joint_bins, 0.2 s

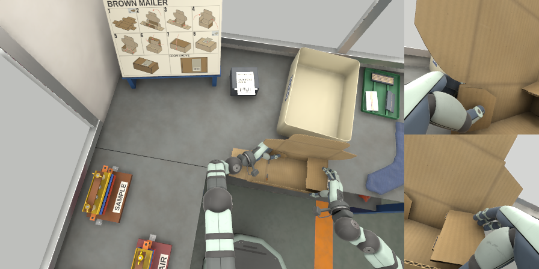R joints 29 40 135 127 14 73 -81, 513 -105 897, 40 35 -85, 90 -33 29, 81, tips 13 -16 101, 17 94 102, 4 94 103, -11 94 100. L joints 83 11 5 52 -70 14 6, 607 40 862, -1 -93 -37, -94 13 -31, 2, tips 14 -35 101, 18 -51 106, 3 -47 105, -10 -44 101. Torso joints 709. Base. Camera 304 302 1827, 32 6 -94, 17 -98 0

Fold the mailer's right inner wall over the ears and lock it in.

120 97 156 122 164 156 110 255 128 128 128 128 128 128 128 128 128 128 128 128 128 128 128 128 128 128 128 0 128 128 128 128 128 128 128 128 128 128 128 128 128 128 128 128
